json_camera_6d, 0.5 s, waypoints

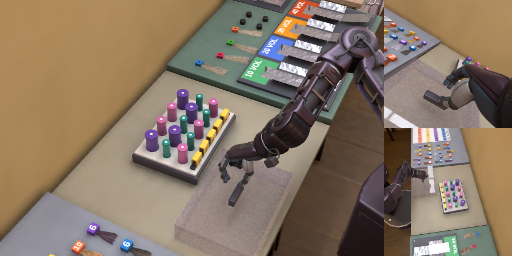R 101 125 1197, -12 85 52, -88 -33 34, 25, tips 12 21 104, 20 59 105, 6 58 105, -8 34 56, -18 33 50. Base. Camera 1049, -1 -71 -70
{"arm": {"position": [0.101, 0.125, 1.197], "rotation": [-0.460, 0.415, -0.785, -0.879, -0.335, 0.339], "gripper": 0.025, "thumb": [0.012, 0.021, 0.104], "index": [0.020, 0.059, 0.105], "middle": [0.006, 0.058, 0.105], "ring": [-0.008, 0.034, 0.056], "little": [-0.018, 0.033, 0.050]}, "base": [0.000, 0.000, 0.000]}

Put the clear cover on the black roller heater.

{"arm": {"position": [0.108, 0.136, 1.195], "rotation": [-0.455, 0.413, -0.788, -0.883, -0.325, 0.339], "gripper": 0.024, "thumb": [0.012, 0.021, 0.104], "index": [0.019, 0.058, 0.105], "middle": [0.006, 0.058, 0.105], "ring": [-0.009, 0.033, 0.055], "little": [-0.018, 0.033, 0.050]}, "base": [0.000, 0.000, 0.000]}
